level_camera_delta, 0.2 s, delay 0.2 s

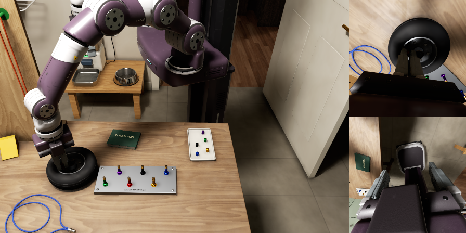R -296 510 973, 0 100 0, -36 0 93, 94. L -322 687 581, 0 100 0, 85 0 53, 8. Base. Camera 747, 1 65 76, 100 -2 0

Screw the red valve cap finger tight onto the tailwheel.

R500500500 L501500501501499499515 B500500500
